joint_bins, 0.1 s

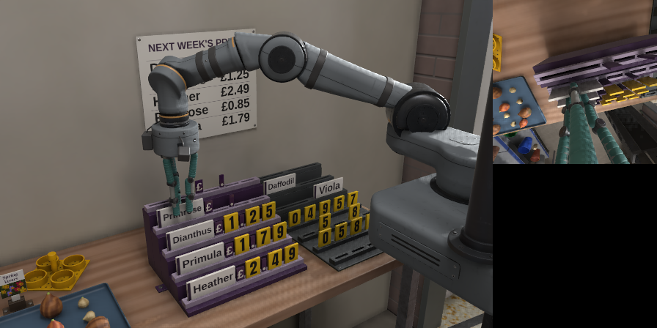R joints 6 -57 60 49 -24 84 -3, 525 377 166, 0 0 -100, 50 -86 0, 22. Torso joints 823. Base. Camera -351 717 623, 80 -48 -36, -52 -86 -2

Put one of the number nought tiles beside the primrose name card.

126 130 123 128 126 134 126 59 128 128 128 128
